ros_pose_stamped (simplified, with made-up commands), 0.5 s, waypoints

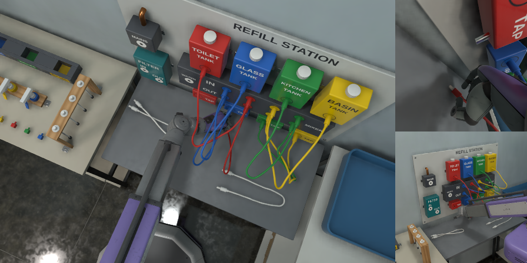R 734 -190 767, -8 -49 -87, 74 -61 28, 8, tips 17 29 104, 18 67 105, 6 36 86, -9 32 79, -18 32 70. Base. Camera 377 -174 2017, 25 6 -97, 23 -97 -1
pose: {position: {x: 0.7338, y: -0.1903, z: 0.7671}, orientation: {x: 0.886, y: 0.386, z: -0.137, w: 0.216}}
gripper: {position: 0.0076}
thumb: {thumb_x: 0.0173, thumb_y: 0.0288, thumb_z: 0.1043}
index: {index_x: 0.0177, index_y: 0.0665, index_z: 0.1053}
middle: {middle_x: 0.0061, middle_y: 0.0362, middle_z: 0.0864}
ring: {ring_x: -0.0087, ring_y: 0.0318, ring_z: 0.0789}
little: {little_x: -0.0179, little_y: 0.0320, little_z: 0.0705}
base: {forward: 0.0000, left: 0.0000, turn_left: 0.000}

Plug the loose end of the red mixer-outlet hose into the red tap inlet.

pose: {position: {x: 0.7334, y: -0.2088, z: 0.7488}, orientation: {x: 0.887, y: 0.390, z: -0.125, w: 0.213}}
gripper: {position: 0.0077}
thumb: {thumb_x: 0.0179, thumb_y: 0.0279, thumb_z: 0.1037}
index: {index_x: 0.0176, index_y: 0.0663, index_z: 0.1052}
middle: {middle_x: 0.0061, middle_y: 0.0363, middle_z: 0.0864}
ring: {ring_x: -0.0091, ring_y: 0.0318, ring_z: 0.0782}
little: {little_x: -0.0182, little_y: 0.0327, little_z: 0.0703}
base: {forward: 0.0002, left: 0.0000, turn_left: 0.000}
